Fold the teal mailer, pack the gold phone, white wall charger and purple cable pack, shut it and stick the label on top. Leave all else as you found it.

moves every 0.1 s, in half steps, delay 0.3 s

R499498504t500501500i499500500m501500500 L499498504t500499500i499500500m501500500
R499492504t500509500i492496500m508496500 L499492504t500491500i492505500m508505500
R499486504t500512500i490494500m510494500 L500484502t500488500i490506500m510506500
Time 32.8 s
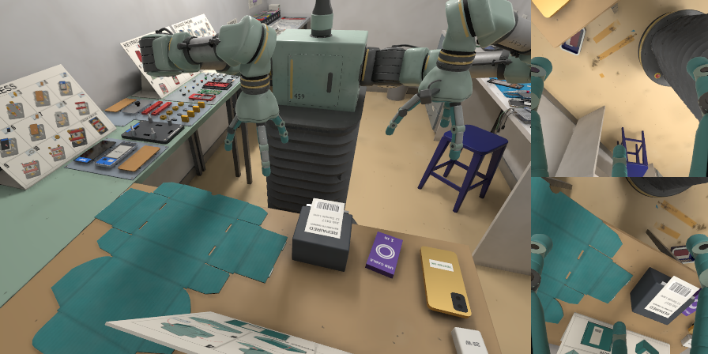C538 R492593392500600500594500467142t500418647i571541647m429541647e435546431 L589585391500600500406500533142t500582647i571459647m429459647e653551403

R500484502t500511500i491494500m509494500 L498482502t500489500i490506500m510506500
Rt500507499i491495499m509495499 Lt500492500i491505500m509505500
Rt500506500i491495500m509495500 Lt500494500i490506500m510505500
Rt500505500i491495500m509495500 Lt500495500i490505500m510505500
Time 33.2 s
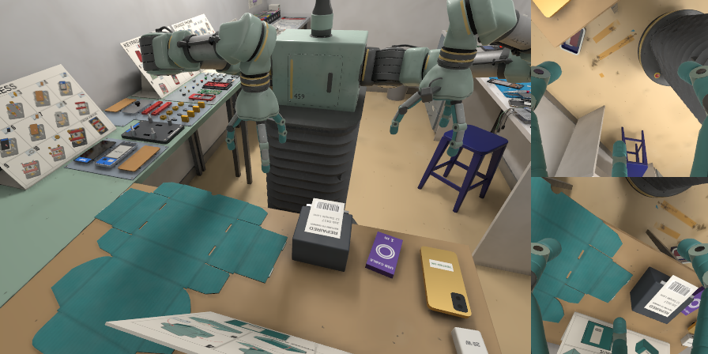C538 R492591392500600500594500467127t500429647i562536647m438536647e435545431 L589584391500600500406500533127t500572647i562464647m438464647e653550404

Rt500506500i490494500m510494500 Lt500495500i491505500m509506500
Rt500507500i490494500m510494500 Lt500493500i490506500m509506500
Rt500508500i490494500m510494500 Lt500492500i490506500m510506500
R497496506t500508500i490494500m510494500 L499496506t500492500i490506500m510506500
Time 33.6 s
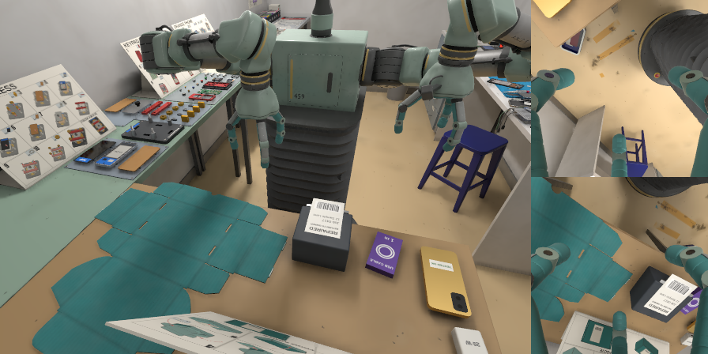C538 R492591392500600500594500467105t500437647i551530647m449530647e435544431 L589583391500600500406500533104t500563647i550471647m450470647e653549403

R497494506t500508500i490494500m510494500 L497494506t500492500i490506500m510506500
Rt500508500i490494500m510494500 Lt500492500i490506500m511506500
Rt500509500i489494500m511494500 L497496504t500491500i489506500m511506500
Rt500512500i489494500m511494500 Lt500489500i489506500m511506500
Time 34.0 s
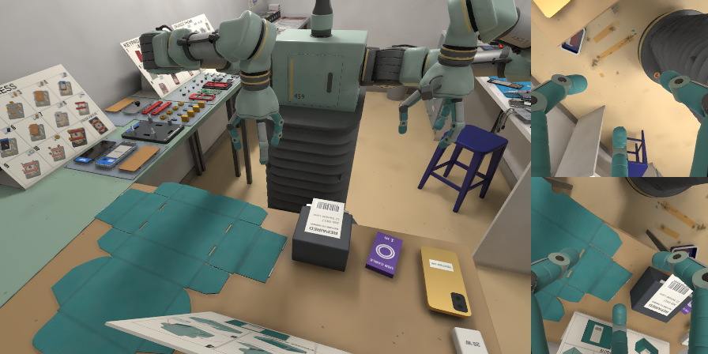C538 R492591392500600500594500467079t500446647i539522647m461522647e435544431 L589583391500600500406500533080t500554647i539478647m461478647e653549403

Rt500512500i489494500m511494500 Lt500488500i489506500m511506500
Rt500512500i489493500m511493500 Lt500487500i489507500m511507500
Rt500512500i495497500m505497500 Lt500487499i495503499m505503499
R499496504t500513500i495497500m505497500 L499496504t500487499i494503499m506503499
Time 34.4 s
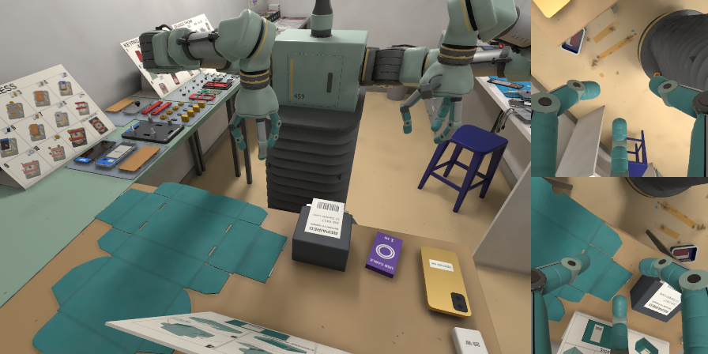C538 R492590393500600500594500467051t500459647i526515647m474515647e435544432 L589583391500600500406500533052t500541647i526485647m474485647e653549403

R499488504t500513500e500492498 L499488504t500487500e498490498
R499474504t500505498i490495496m510495496e500478498 L499474504t500496499i492505497m509505497e498476498
R497460504t500502499i498499499m502499499e500462498 L498458502t500499500i499501500m501501500e498460498
R497448504t500506498i493496497m507496497e502452500 L497448504t500496498i496502498m504502498e496452497
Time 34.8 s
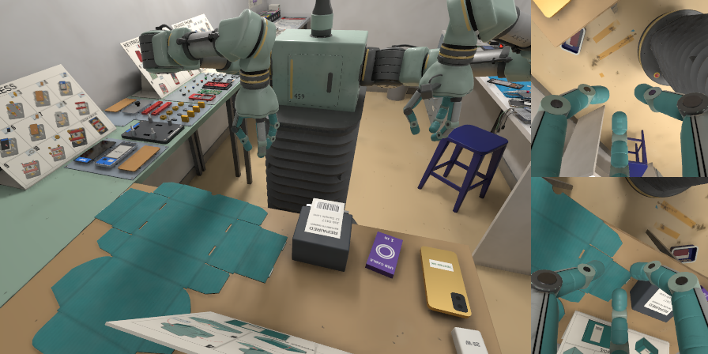C538 R492590393500600501594500467028t500475647i518510647m482510647e435544432 L589583391500600500406500533027t500525646i517490646m483490646e653549403

R497440504t500515494i485491491m515491491e504448501 L497440504t500485494i486508492m514508492e496448497
R500444502t500521489i476486483m524486483e504452499 L499444504t500498500i502499501m498499501e496450497
R500448502t500496502i506503503m494503503e502452498 L500446502t500498500i496502499m504502499e496452497
R500452502t500491505i510507506m490507506e502454498 L500450502t500506504i508495505m492495505e498452498
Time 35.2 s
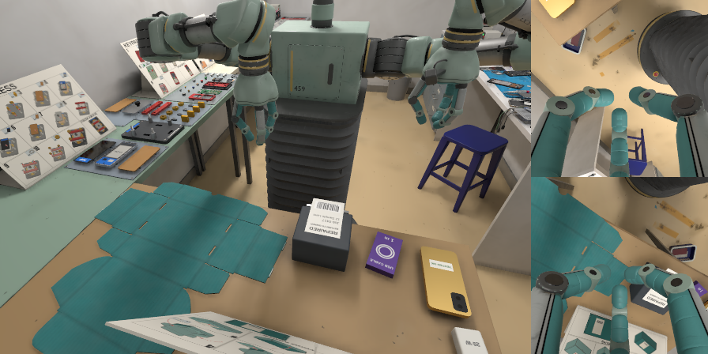C538 R492582393500600500594500467012t500483645i511506644m489506644e435537432 L589575391500600500406500533015t500518645i512493645m488493645e653543403

R497452504i510507505m490507505e500454498 L498450502m494496503e498454498
R497450504e500454498 L497450504e496452497
R499448504i502502501m498502501e500454498 L497448504e496452497
R499450504e502454498 L499450504e498452498
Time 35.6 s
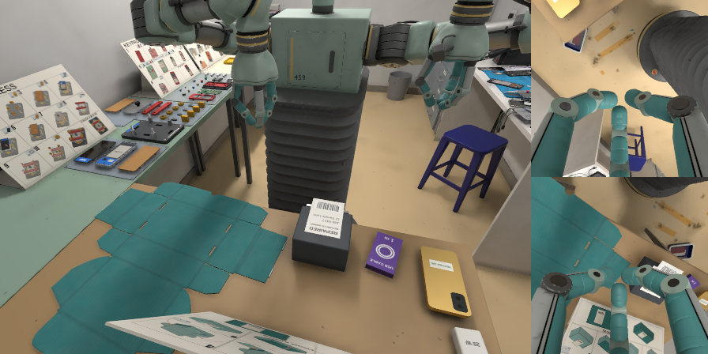C538 R492572392500600500594500467013t500484645i512506645m488506645e435528432 L589565391500600500406500533012t500516646i511493645m489493645e652533404

R500452502e502454498 L499450504i501500500e498454498
R500454502e500456498 L500452502e498454498
R499458504e500460498 L498458502e498456498
R497468504e499468496 L498468502e501464496
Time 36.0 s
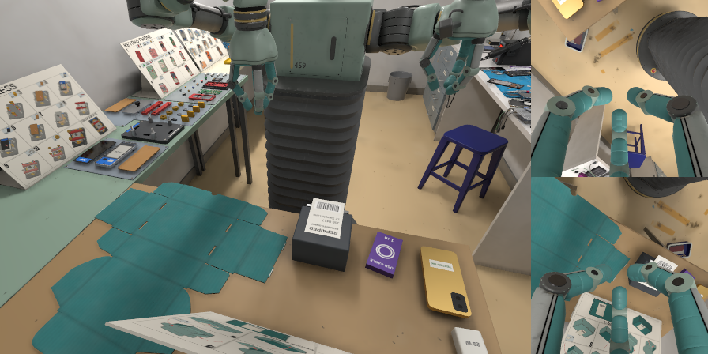C538 R492563393500600500594500467020t500482646i516509647m484509647e435518432 L589555391500600500406500533020t500518647i515491647m485491647e652524404

hold
L499492504
R499500504
hold
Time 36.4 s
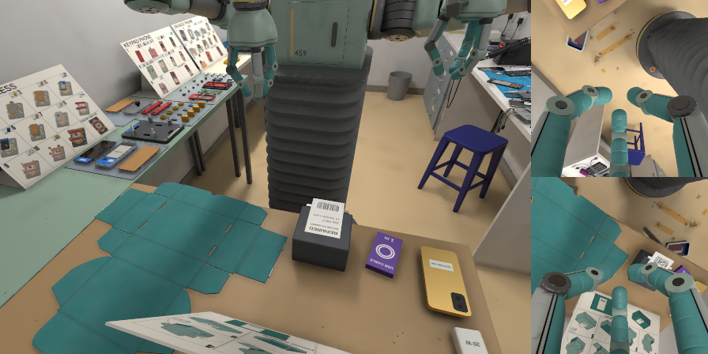C538 R492556393500600500594500467020t500482646i516509647m484509647e435510432 L589548391500600500406500533020t500518647i516491647m485491647e653515403

hold
hold
hold
L497498504
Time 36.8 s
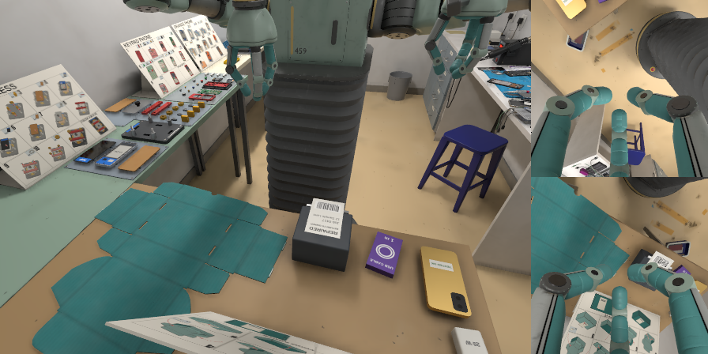C538 R492556392500600500594500467020t500482646i516509647m484509647e435510432 L589548391500600500406500533020t500518647i516491647m485491647e653515404

L495500503500502500500
L493502503502504502500
L489504502503504505500
L487508504503506505500
L485512506505506507500e496504497
L483514505505508507500e500506498
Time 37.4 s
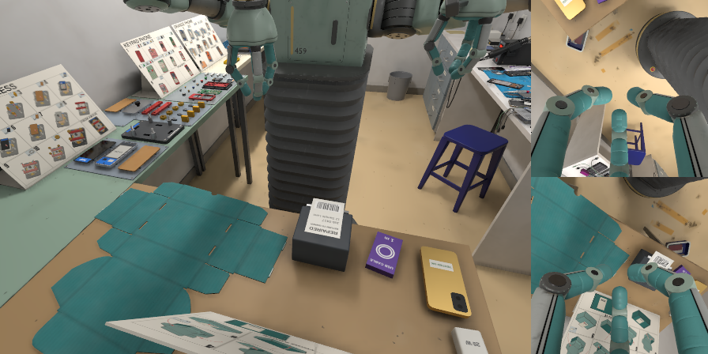C538 R492556393500600500594500467020t500482646i516509647m484509647e435510432 L588549391499600501406499534020t500518647i516491647m485491647e653515403

L481516505507508509500e500508498
L477518506508510512500e500508498
L472520507508510514500e500508498
L468520511509510518500e502512498
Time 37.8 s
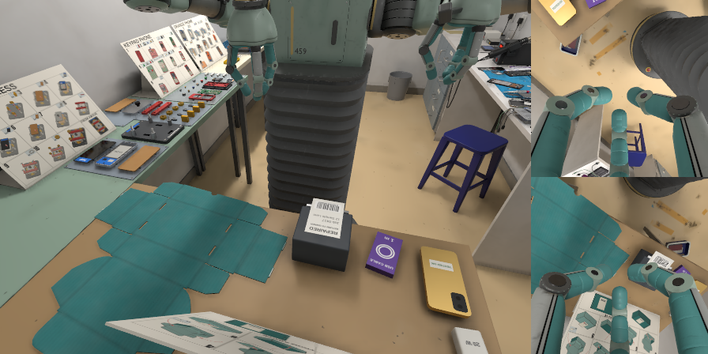C538 R492556393500600500594500467020t500482646i516509647m484509647e435510432 L586551391495600504408494538020t500518647i516491647m485491647e653516403

L465522512511508518500e501514496
L461522516513508520500e501514496
L457522517514508523500e503516496
L454520519516506527500e501522496
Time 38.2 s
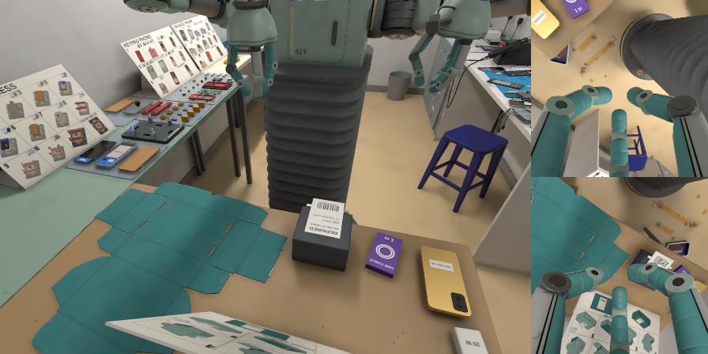C538 R492556393500600500594500467020t500482646i516509647m484509647e435510432 L581556392487599510411484543020t500518647i516491647m485491647e653518403

L450520520517502529500e501524496
L448516522519500532500e502520498
L444514521521498532500e504518499
L442510519521494534500e502520498
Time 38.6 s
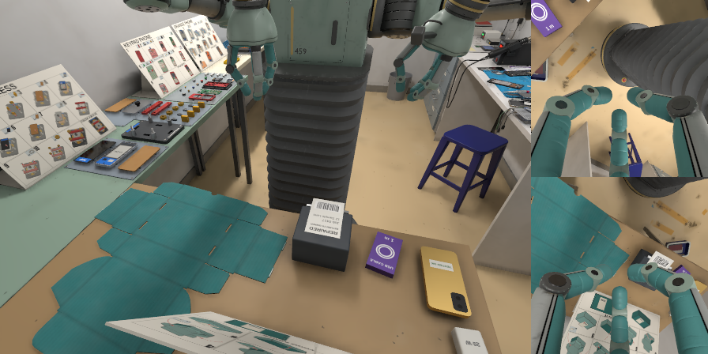C538 R492556393500600500594500467020t500482646i516509647m484509647e435510432 L572560395474594520417467545020t500518647i516491647m485491647e653521402

L440506516522488536500e504522501
L439500514524484537500e506524501
L440496508526480537500e504522501
L441494500528476537500e504524501
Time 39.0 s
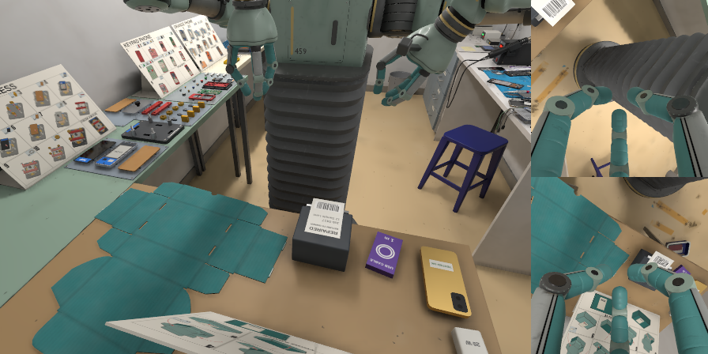C538 R492556393500600500594500467020t500482646i516509647m484509647e435510432 L561563399455583532426445538020t500518647i516491647m485491647e654525402

L443492490528470537500e506524503
L446492481530464536500e506528503
L452494470531460534500e504528503
L459498456531456530500e504524503
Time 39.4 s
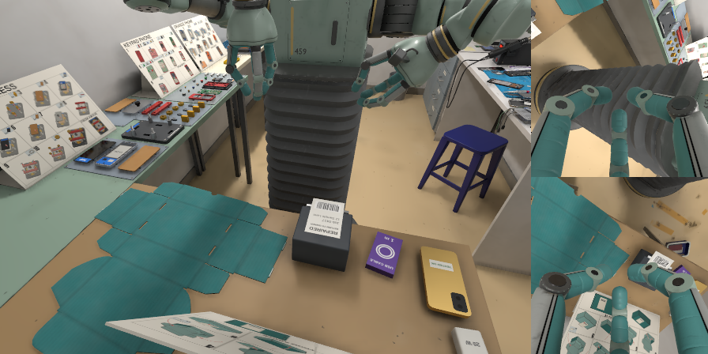C538 R492556393500600500594500467020t500482646i516509647m484509647e435510432 L549563400433564537438424518020t500518647i516491647m485491647e655529402

L467506444530450525500e502524502
L477516433531446521500e506524503
L488526425531442519500e505524505
L502536419532438516500e509520508
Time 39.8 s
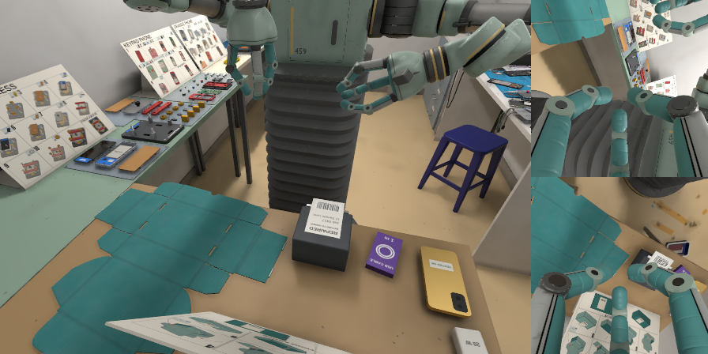C538 R492556393500600500594500467020t500482646i516509647m484509647e435510432 L539561394413540528456411488020t500518647i516491647m485491647e656533403

L515544413531434509500
L530548410530434505500
L544552410530432501500
L557558414529432497500e509512510
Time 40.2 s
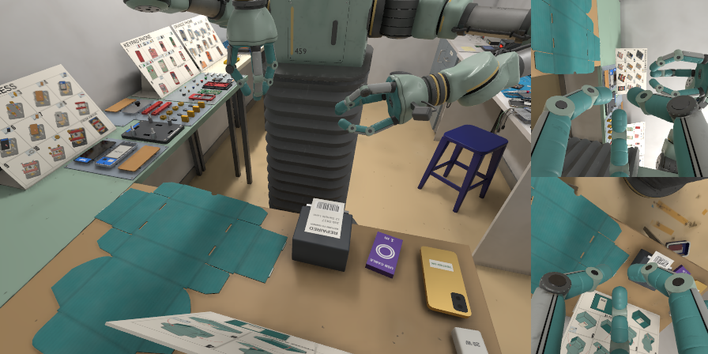C538 R492556393500600500594500467020t500482646i516509647m484509647e435510432 L536566378403524500478413456020t500518647i516491647m485491647e657537405

L568562422528434491500e505508507
L576568434529436485500e507508507
L580568449532440481500e500506502
L577568466534444481500e500506500
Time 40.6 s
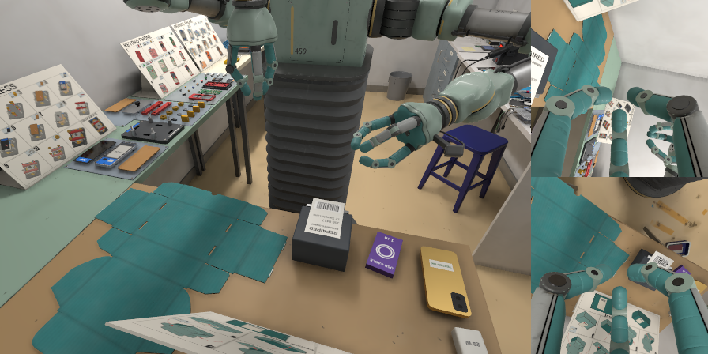C538 R492556393500600500594500467020t500482646i516509647m484509647e435510432 L544577360411527463504424435020t500518647i516491647m485491647e659540407

L566562483535450484500e493502493
L553552497539454486500e488504488
L537542510540458491500e485504483
L525536522542462493500e483506481
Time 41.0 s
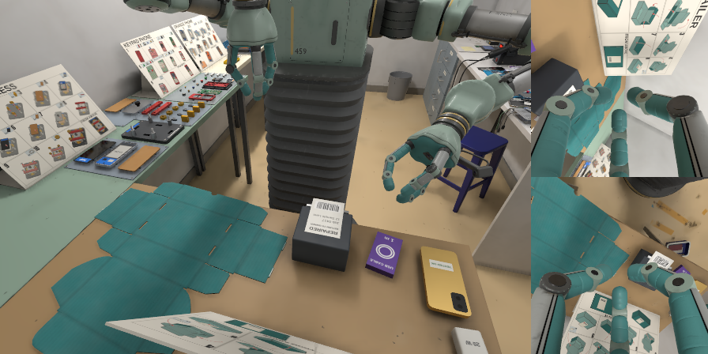C538 R492556393500600500594500467020t500482646i516509647m484509647e435510432 L560591348434545440525438426020t500518647i516491647m485491647e661542409

L515530531541466495500e479506478
L512526537540468493500e479510478
L509524544540472493500e477510478
L508520550538476490500e477506478
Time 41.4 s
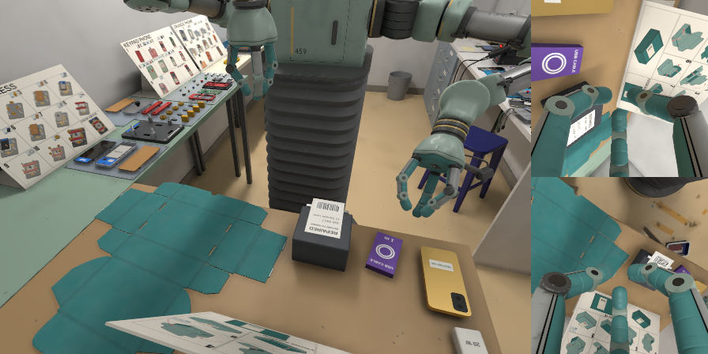C538 R492556393500600500594500467020t500482646i516509647m484509647e435510432 L569601348456565439543456421020t500518647i516491647m485491647e659542407

L507516554536478490500e481508481
L507512556535482488500e479508480
L509510556533484487500e483506483
L507506556531488487500e483506483
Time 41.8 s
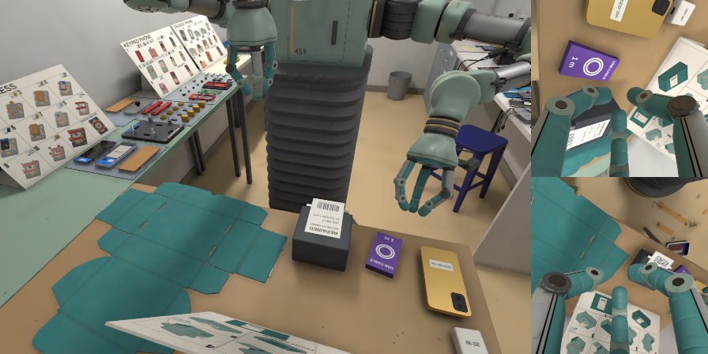C538 R492556393500600500594500467020t500482646i516509647m484509647e435510432 L572607356470582451557474422020t500518647i516491647m485491647e656544404

L507504556528490489500e482506485
L507502554526494488500e482510487
L508498550524496488500e484506487
L506496548522498488500e486508487
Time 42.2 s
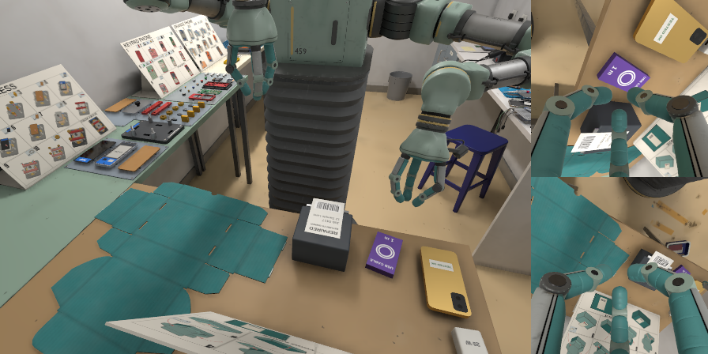C538 R492556393500600500594500467020t500482646i516509647m484509647e435510432 L574610367481593468564486424020t500518647i516491647m485491647e653545401

L507494544520498489500e486508489
L505494541518498489500e490510490
L506492536516500491500e486504489
L505492531514502492500e489506492
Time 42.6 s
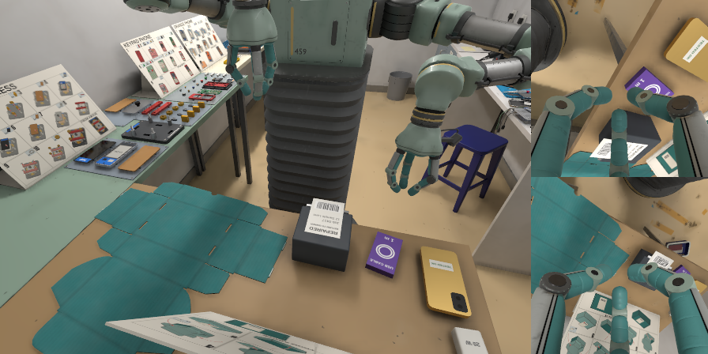C538 R492556393500600500594500467020t500482646i516509647m484509647e435510432 L576610377489598483566494425020t500518647i516491647m485491647e651546399

L506492527512502492500e491504492
L504492525509500493500e489502492
L503494521507500495500e493504495
L501494516505500497500e492508497
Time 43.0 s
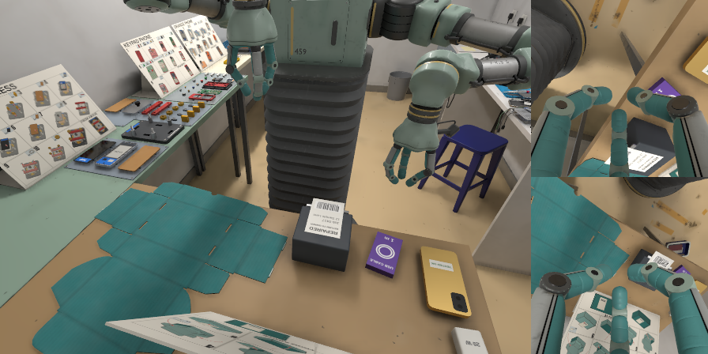C538 R492556393500600501594500467020t500482646i516509647m484509647e435510432 L578610384496600494566498425020t500518647i516491647m485491647e649547398

L500494510505502497500
L501496508
hold
hold
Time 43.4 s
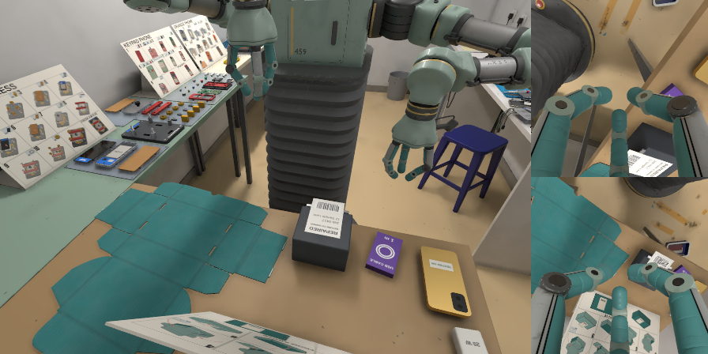C538 R492556393500600500594500467020t500482646i516509647m484509647e435510432 L578609388499600499565500424020t500518647i516491647m485491647e649548397

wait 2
R501498504500498498500
R503500505499494496500
R506502503499492494500
R510504504499488492500e498506500
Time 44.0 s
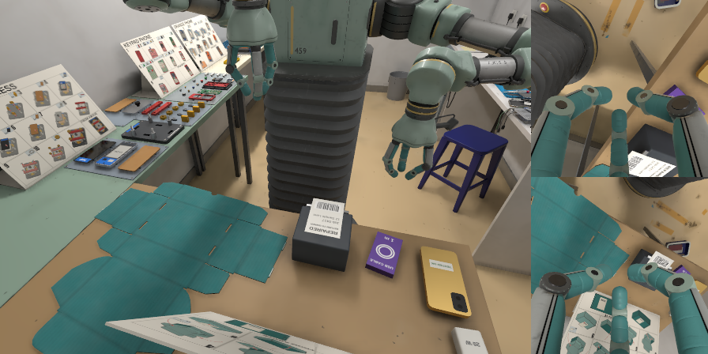C538 R492556393500600500594500467020t500482646i516509647m484509647e435510432 L579609389500600500565500424020t500518647i516491647m485491647e648548397

R513504504500484490500e498504502
R517504505498478487500e496508501
R521506506499476484500e494514501
R525506506499474480500e492516501
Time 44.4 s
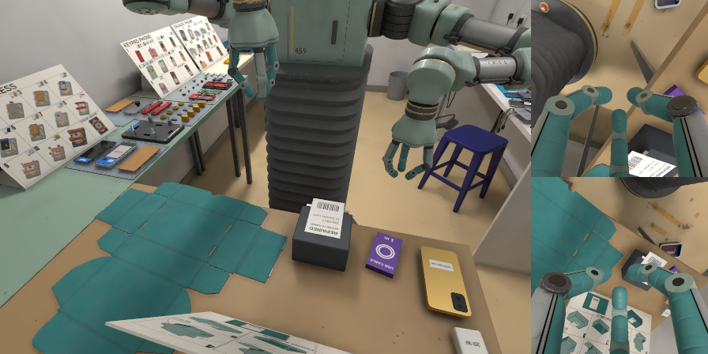C538 R494557393504600501596496473020t500482646i516509647m484509647e434511432 L579609389500600500565500424020t500518647i516491647m485491647e648548397

R531506507498470477500e492518501
R535506508494468473500e489518502
R539504511493466470500e487520504
R543500511492464466500e487522504
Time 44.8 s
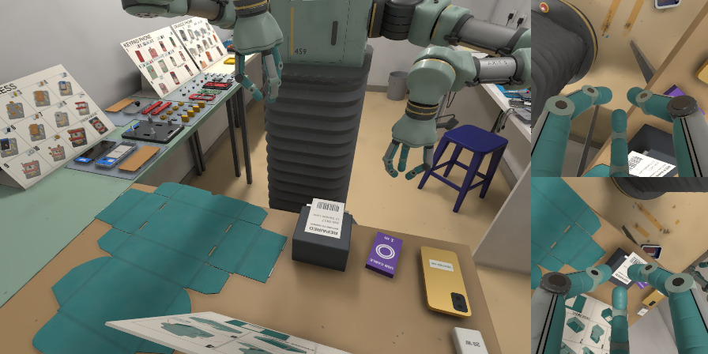C538 R499558393515599502598485489020t500482646i516509647m484509647e433513432 L579609389500600500565500424020t500518647i516491647m485491647e648548397

R547496512490464464500e487528502
R551492513489464460500e485532504
R553486513487466455500e485530506
R555480513484468453500e485528508
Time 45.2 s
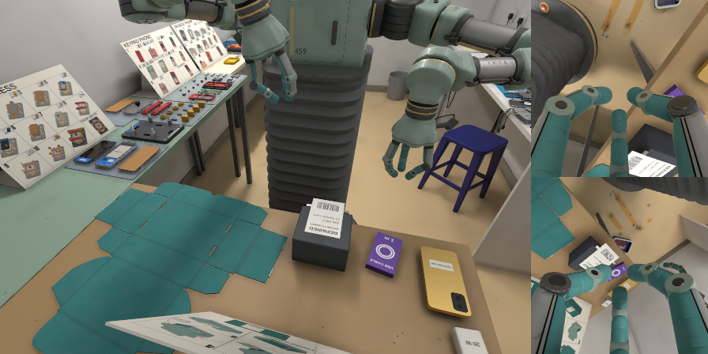C538 R508559395534594503593466513020t500482646i516509647m484509647e431516433 L579609389500600500565500424020t500518647i516491647m485491647e648548397

R553472511480470450500e485530508
R551464509476474447500e482536509
R550456506475478445500e482538509
R544448501473484443500e482538511
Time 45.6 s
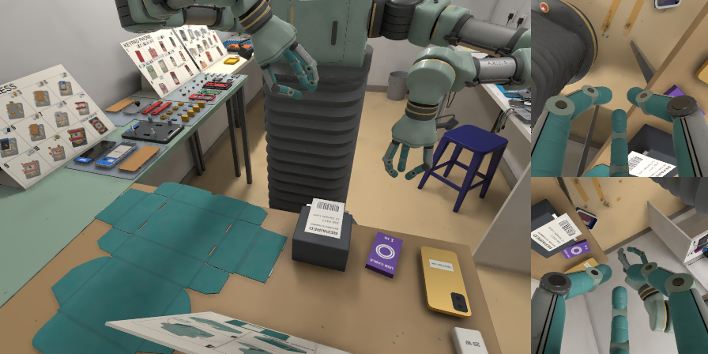C538 R517557396556583505577446534020t500482646i516509647m484509647e428521434 L579609389500600500565500424020t500518647i516491647m485491647e648548397

R537440496471490442500e482536513
R530436489469498442500e482540513
R519432481467504442500e484542513
R509430471467512444500e483542515 Le498498498
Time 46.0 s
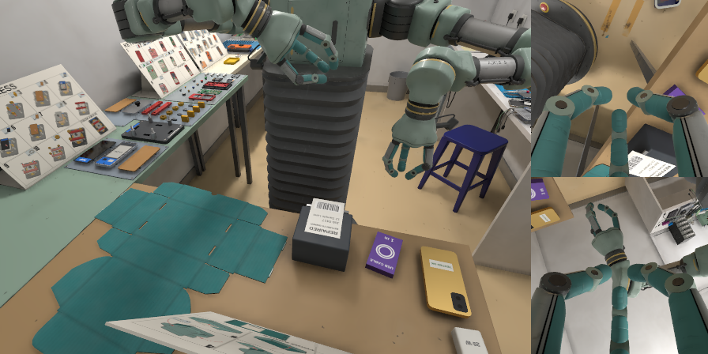C538 R529547397583555503544430556020t500482646i516509647m484509647e425527436 L579609389500600500565500424020t500518647i516491647m485491647e648548397

R494432462469522446500e481542517
R481436454470530450500e480544521
R467440446473538457500e485540518
R452450437476544461500e487540518
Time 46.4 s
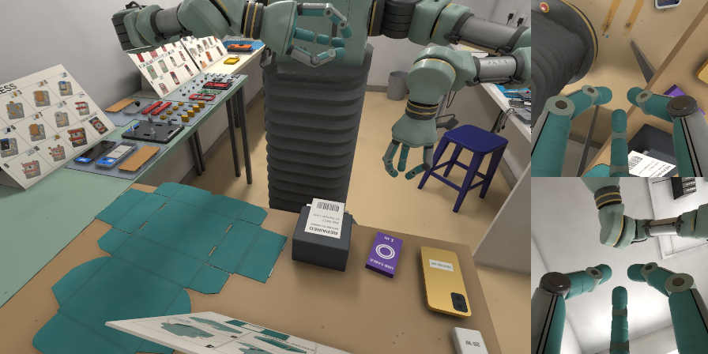C538 R533533392597521492521431570020t500482646i516509647m484509647e421533439 L579609389500600500565500424020t500518647i516491647m485491647e648548397

R439468431483550467500e484544522
R428476425493554472500
R421492426506554479500
R422504432517548483500e489516516
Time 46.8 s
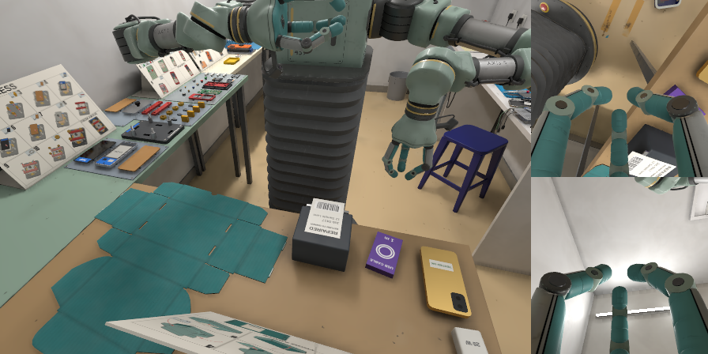C538 R526522379594490466521438576020t500482646i516509647m484509647e418540443 L579609389500600500565500424020t500518647i516491647m485491647e648548397

R425516439527542484500e492510513
R430526444535538486500e492506511
R431536450539534486500e492502511
R436544459540530489500e495496507
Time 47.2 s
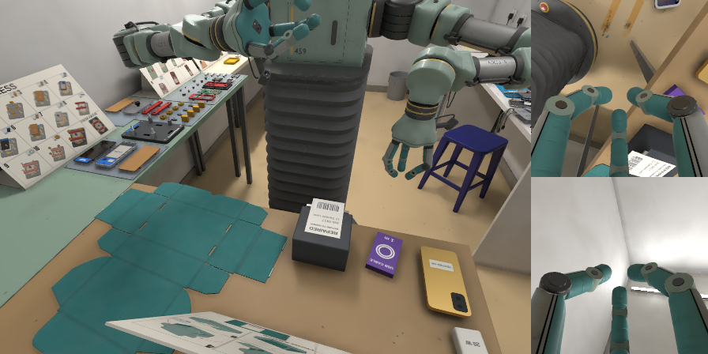C538 R512521364575481437536432564020t500482646i516509647m484509647e415544447 L579609389500600500565500424020t500518647i516491647m485491647e648548397

R441552468542528491500e492494509
R445560476543526495500e495490505
R447564487545522498500e495494507
R452570496547520500500e495496507
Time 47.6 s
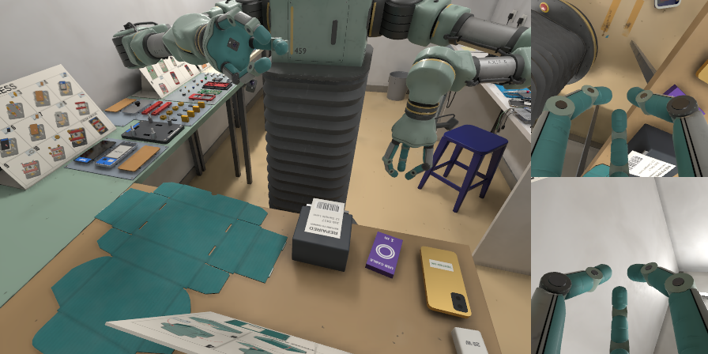C538 R498529354558494419541416535020t500482646i516509647m484509647e413544449 L579609389500600500565500424020t500518647i516491647m485491647e648548397

R456576507546516504500e495492507
R459586515547512510500e495496507
R459596526545510520500e495496507
R457606539546504530500e494502509
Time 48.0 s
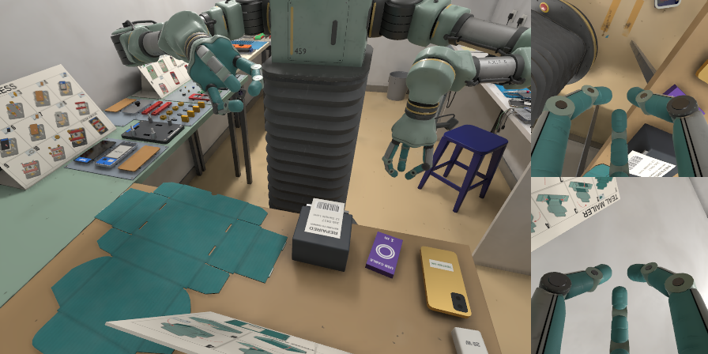C538 R488543351546519413542409503020t500482646i516509647m484509647e412544451 L579609389500600500565500424020t500518647i516491647m485491647e648548397

R454614553546496542500e494506509
R453616563545488548500e494508509
R456608570540482549500e499508504
R457598572538476549500e497508506
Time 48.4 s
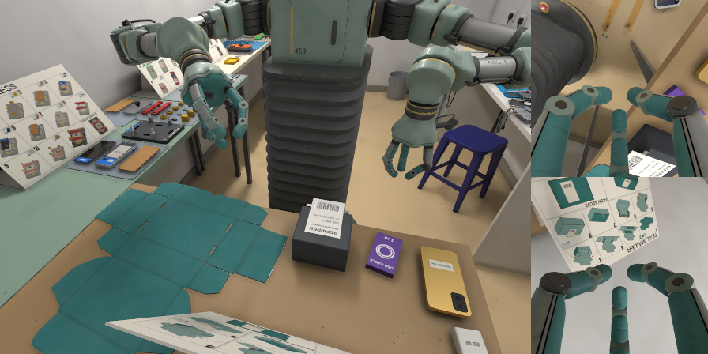C538 R479564356536550421555420474020t500482646i516509647m484509647e410543453 L579609389500600500565500424020t500518647i516491647m485491647e648548397

R459586576537470547500e499510504
R461578576537468543500e500510502
R465566577534466536500e499510504
R467556574533464532500e497508506
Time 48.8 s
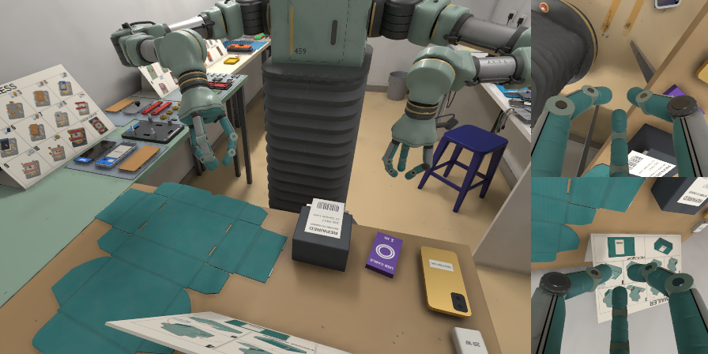C538 R470585370524578442580451466020t500482646i516509647m484509647e409545456 L579609389500600500565500424020t500518647i516491647m485491647e648548397

R470546572532464528500e500506502
R470538568530466525500e500508502
R473532562527468521500e500506502
R476526557523468518500e499510504
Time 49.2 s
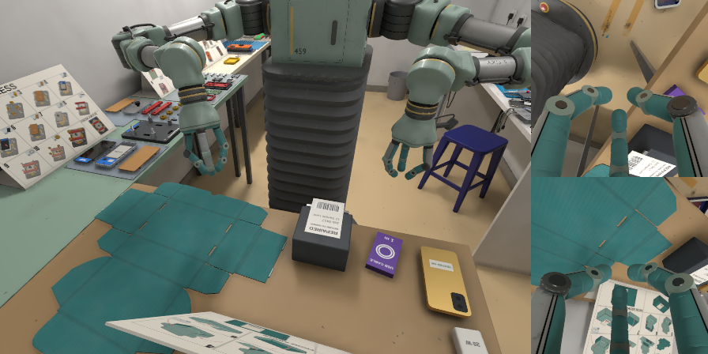C538 R463598385514593466595478479020t500482646i516509647m484509647e408547457 L579609389500600500565500424020t500518647i516491647m485491647e648548397

R479522551522470514500e502510500
R482516546520474512500e502506498
R483512538517478509500e503500496
R486508532515480509500e503504496
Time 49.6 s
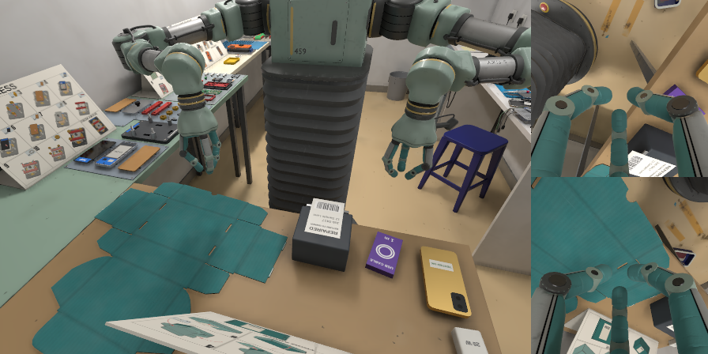C538 R458605397506599485600494498020t500482646i516509647m484509647e408548459 L579609389500600500565500424020t500518647i516491647m485491647e648548397

R489506527511482506500
R492504521510486504500
R495502515506492503500
hold
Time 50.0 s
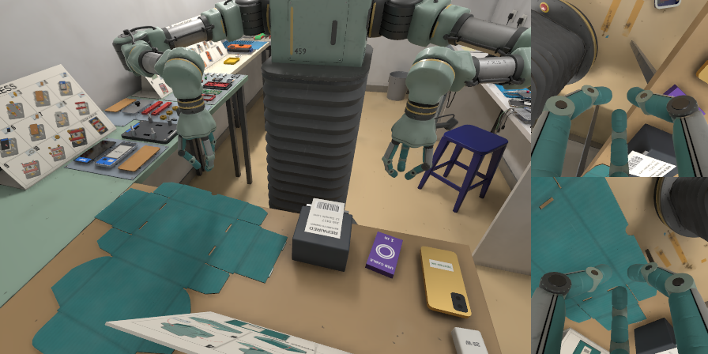C538 R454608404501600496599499513020t500482646i516509647m484509647e407549460 L579609389500600500565500424020t500518647i516491647m485491647e648548397

R499498504
hold
R500498502
hold
